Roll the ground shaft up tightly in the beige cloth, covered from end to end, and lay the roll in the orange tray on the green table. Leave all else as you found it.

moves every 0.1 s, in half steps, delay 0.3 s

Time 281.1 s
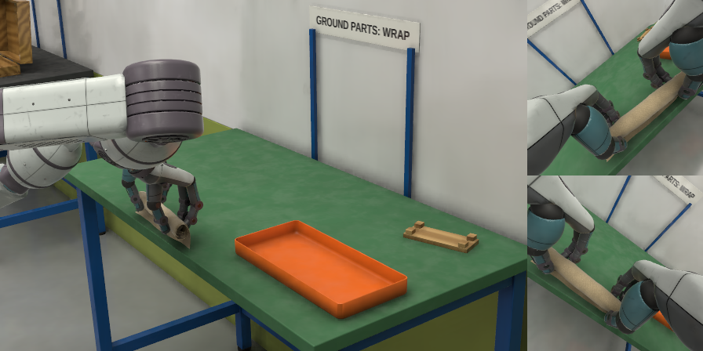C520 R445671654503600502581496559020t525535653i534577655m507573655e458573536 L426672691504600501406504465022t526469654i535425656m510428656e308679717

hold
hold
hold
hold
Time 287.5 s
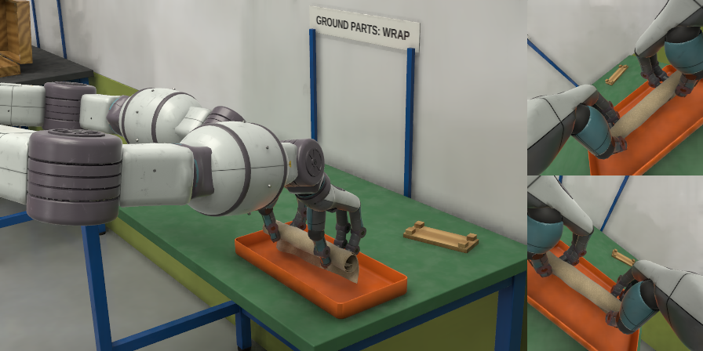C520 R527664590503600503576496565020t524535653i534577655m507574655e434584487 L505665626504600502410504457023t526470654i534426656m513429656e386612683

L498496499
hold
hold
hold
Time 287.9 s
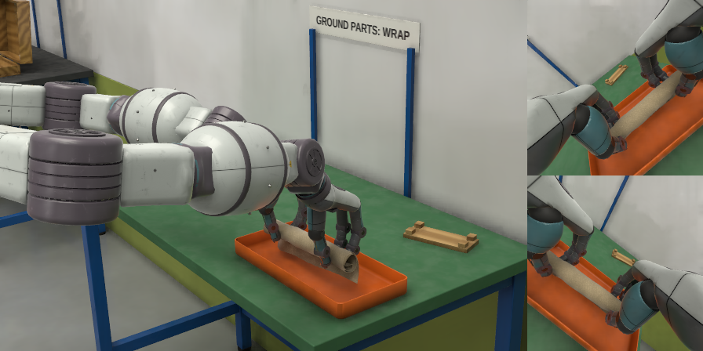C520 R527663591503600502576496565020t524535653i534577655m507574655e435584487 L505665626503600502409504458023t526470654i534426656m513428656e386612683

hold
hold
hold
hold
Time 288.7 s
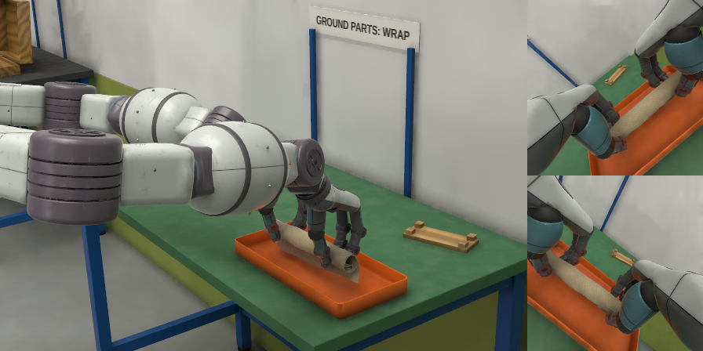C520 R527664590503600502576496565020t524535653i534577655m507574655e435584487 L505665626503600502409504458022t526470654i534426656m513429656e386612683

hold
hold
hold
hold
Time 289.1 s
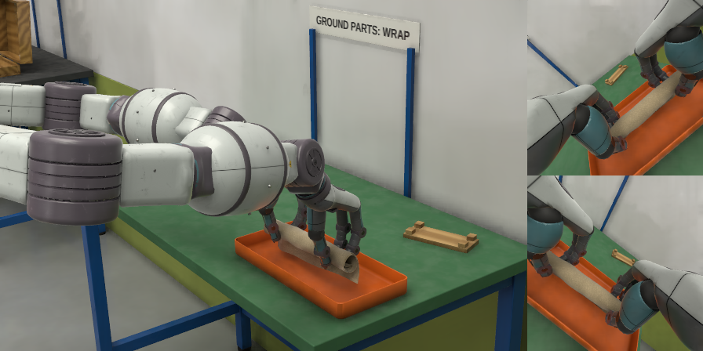C520 R527664590503600503576496565020t524535653i534577655m507574655e435584487 L505665626503600502409504458022t527470654i534426656m513429656e386612683

R502514505500498500500 L500514504
R506530511500496500500 L503530510500500500500
R509536515 L508536512499498502500
R514528514 L511530511
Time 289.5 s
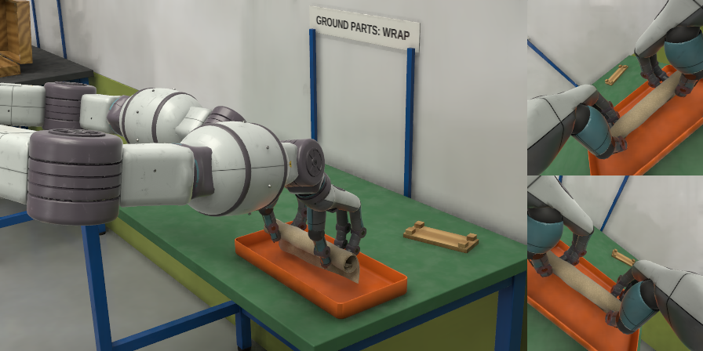C520 R527664591503600503576496565020t524535653i534577655m507574655e435583487 L505665626504600502409504458022t527470654i534426656m513429656e386613683

R513522512 L511522511
R513518512 L511518509
R513516510 L513516510
R513518510 L513518510e500502494
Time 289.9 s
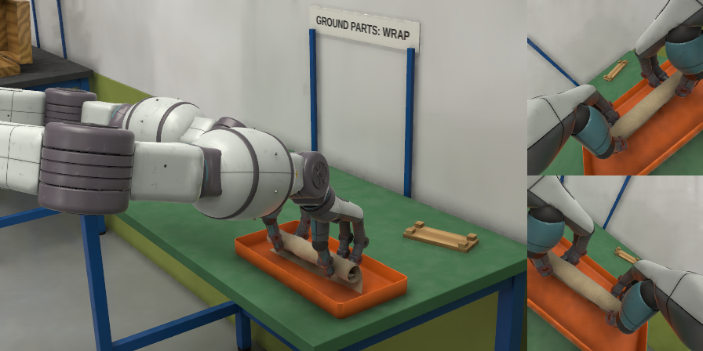C520 R530672593502600502575497566020t524535653i534577655m507574655e439582493 L507673628502600501410503457022t527470654i533426656m513429656e386617681

R508516507 L508518506e502502494
R503514503 L504514502e499504497
R500506500
hold
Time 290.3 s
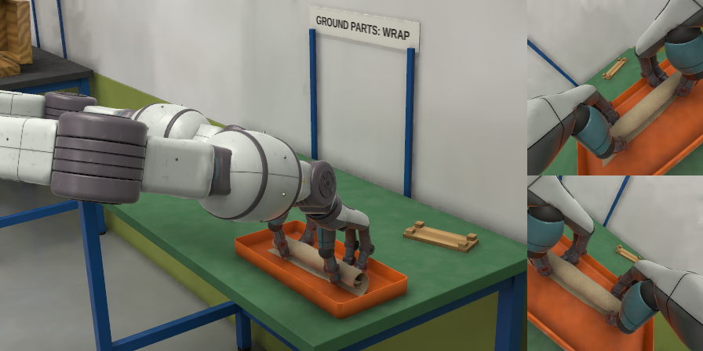C520 R533676595503600503575496566020t524535653i534577655m507574655e442581497 L510677631502600502410503457022t527470654i533426656m513429656e386617679

hold
hold
hold
hold
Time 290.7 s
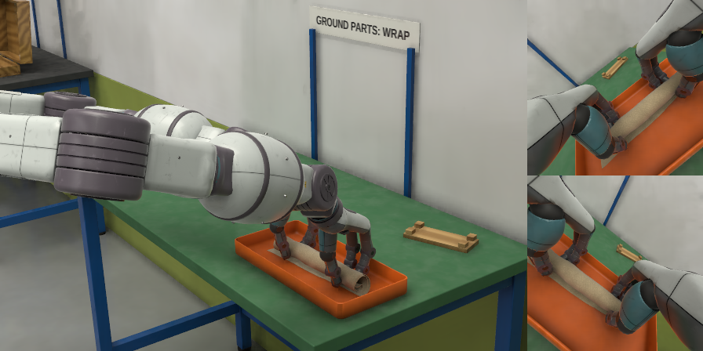C520 R533677596503600502575496566020t524535653i534577655m507574655e442581498 L510677631502600501410502457022t527470654i533426656m513429656e386617679

hold
hold
hold
hold
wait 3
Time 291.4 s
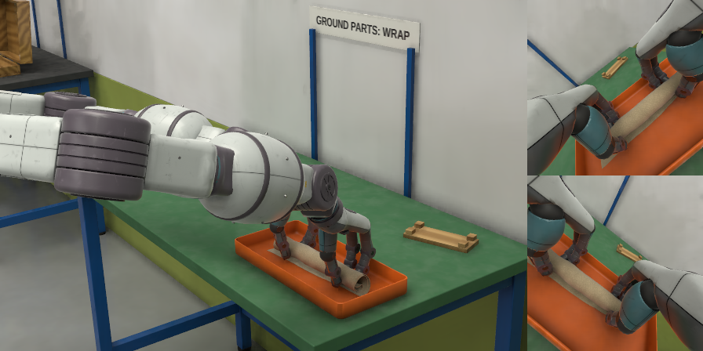C520 R533677596503600502575496566020t524535653i534577655m507574655e442581498 L510677631502600501410502457022t527470654i533426656m513429656e386618679

hold
hold
hold
hold
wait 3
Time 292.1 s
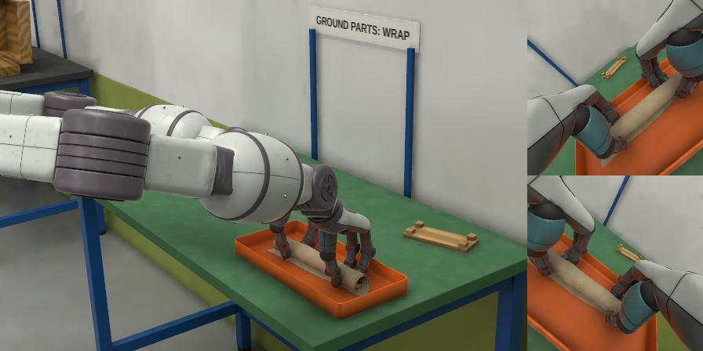C520 R533677596503600502575496566020t524535653i534577655m507574655e442581498 L510677631502600501410502457022t527470654i533426656m513429655e386618679

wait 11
R502502501t502538486i497480493 L500506500501500498500t499457486
R502498501t500527491i498488496m500490494 L500500500t498466490i498513495m495513493
R500498500t498506498i500503499m501506498 L498500499t496489497i500493500m496493499
Rt498491500i500514500m502517500 L497500497t495504499i501484499m498481500
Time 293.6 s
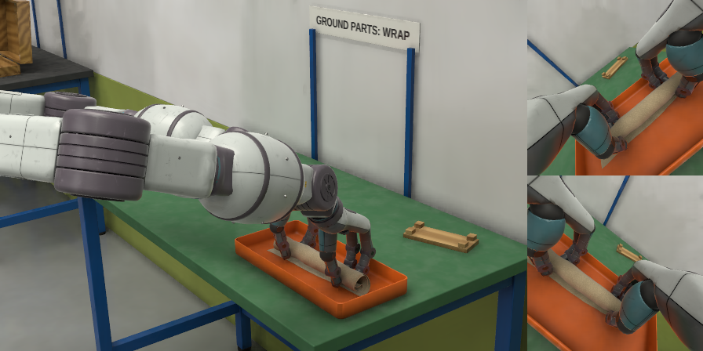C520 R533677596503600502575497566020t524535653i534577655m507574655e442581498 L510677631502600501410502456022t527470654i533426656m513429655e386618679

R496496498t497487500i500515500m502518500 L496500498t495507499i500484499m499480499
R496496498t498486500i500512499m501514500 L496498498t496511500i500487498m499484499
R497500497t499494500i500505500m500505500 Lt499506500i500495499m499494499
Rt500499500i500499500m499500500 L498500499t500501500m499500500
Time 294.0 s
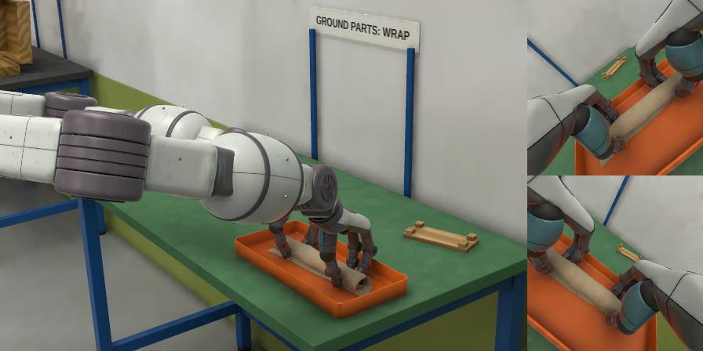C520 R533676596503600503575496566039t522529653i534589655m509589655e442581497 L510677630503600501410503457039t522471653i534412655m510412655e386618679

Ri500498500m500498500 Li500502500m500502500
hold
hold
R498500499
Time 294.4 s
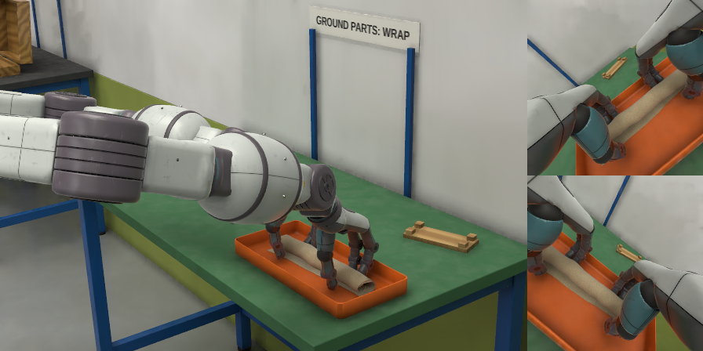C520 R532676595503600503575496566049t521523653i534593655m509593654e442581496 L510677630503600501410503457049t521477653i534407654m509407654e386618680

hold
R500490500t500496500i500504500m500504500
R500472500t500493500i500508500m500508500
R500452500t500490500i500510500m500510500
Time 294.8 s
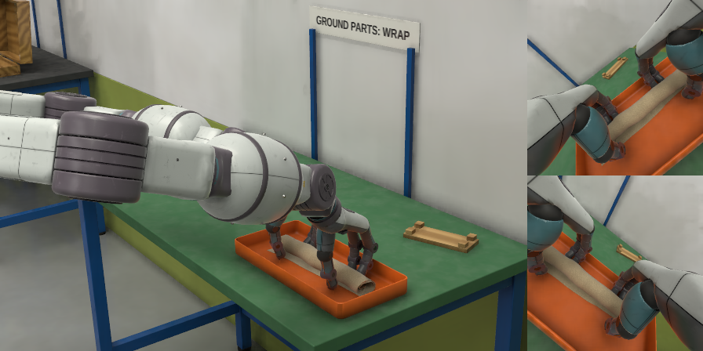C520 R532676595503600503575496566049t521523653i534592654m509592654e441581496 L510677630503600501410503457048t521476653i534408654m509408654e386618680

R501442503500498500500
R507452516503494497500e499500497
R520474536507488494500
R529494546507486492500
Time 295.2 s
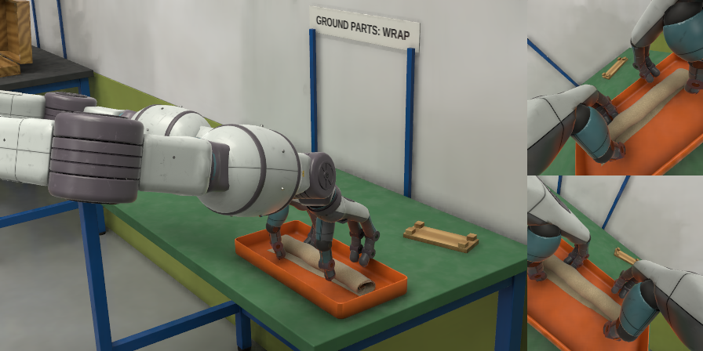C520 R532668595503600503574496567067t521514653i534602654m509602654e440580494 L510677630503600501410503457048t521476653i534408654m509408654e386618680

R532500550510486491500
R522506535507490492500 L500502500
R510514517504494495500
R502518505
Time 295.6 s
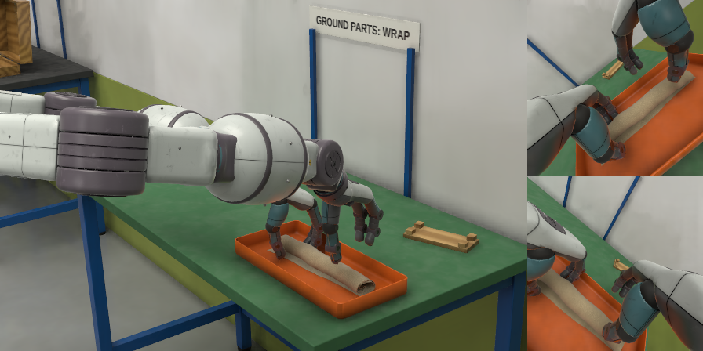C520 R537664604508599509567488573070t521513653i534603654m509603654e444579500 L510677630503600501410503457048t521476653i534408654m509408654e386618680

R501522498
R501518498
hold
hold
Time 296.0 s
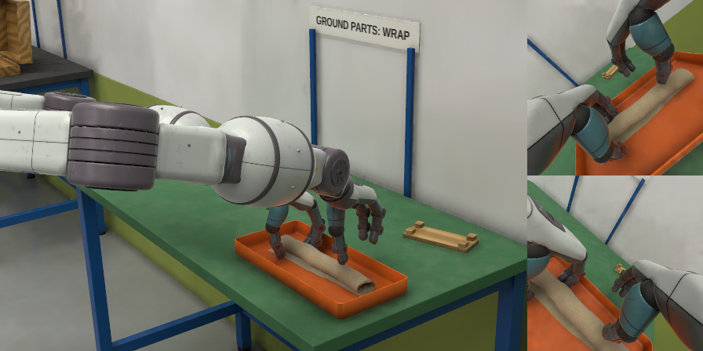C520 R539668606509599510565486575070t521513653i534603654m509603654e445580502 L509677630503600501410503457048t521476653i534408654m509408654e386618680

hold
hold
R500504500
R498508499 L500496500
R491506496 L498482499
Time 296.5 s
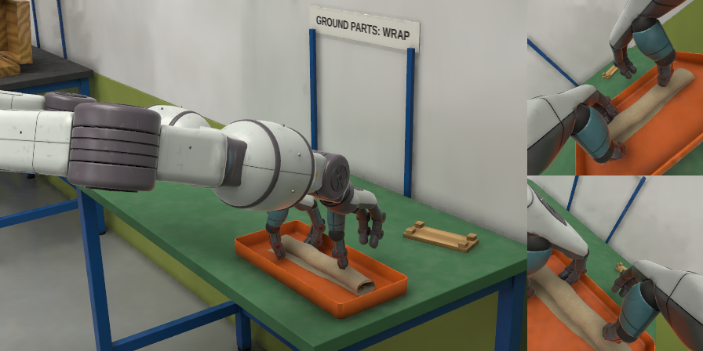C520 R539669606510599511565486575070t521513653i534603654m509603654e445580502 L509677630503600501410503457048t521476653i534408654m509408654e386618680

R486506492 L497462497
R483504489 L500446496501500498500
R482504486 L506440496503502497500e504464506
R481504488 L520454498505510493500
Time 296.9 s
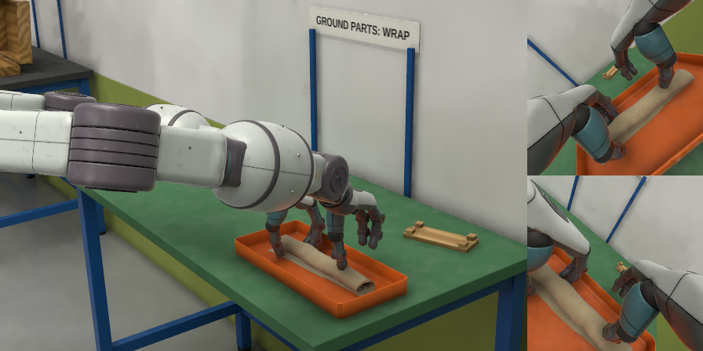C520 R538669606509599510565486575070t521513653i534603654m509603654e445580501 L509675630503600501410503457048t521476653i534408654m509408654e386616681

R481504488 L536476495505516489500
R483506489 L539492499505514489500
R485506489 L533496498504512491500
R482506491 L519498497
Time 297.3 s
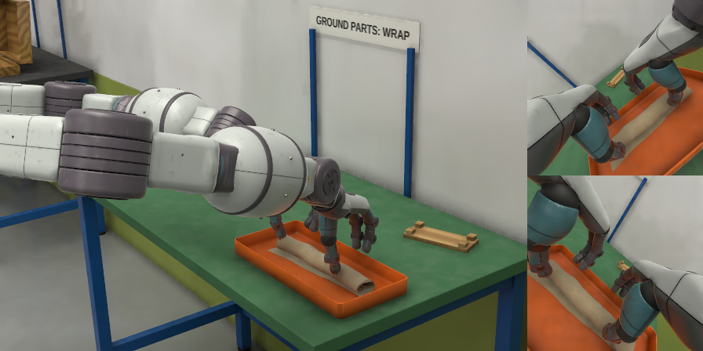C520 R534670603510599511565486575070t521513653i534603654m509603654e442581497 L512664629507600503408508461048t521476653i534408654m509408654e387611681

R483506489 L506500500500502496500
hold
hold
hold
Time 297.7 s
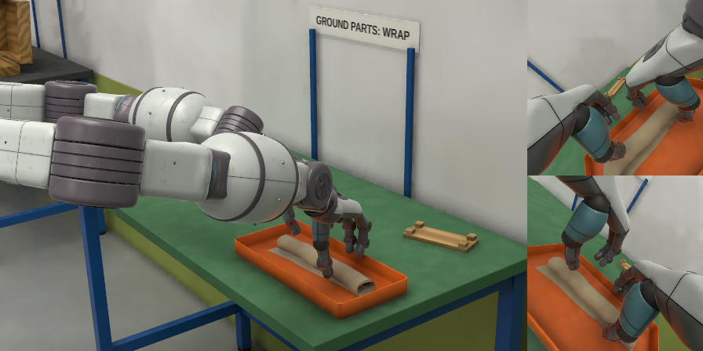C520 R530672601510599511565486575070t521513653i534603654m509603654e440583493 L518663629512599505406513468048t521476653i534408654m509408654e388611679

R500502500
hold
hold
R498500499 L498500499
